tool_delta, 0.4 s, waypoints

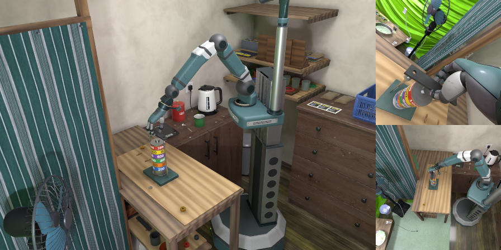R -211 818 1495, -4 100 6, -84 0 -54, 22, tips 14 28 123, 23 65 125, 5 67 125. Base. Camera 1116, -2 46 89, 100 5 0

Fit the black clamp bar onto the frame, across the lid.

R500500506500500500486t501527490i499487496m500486495 B500500500
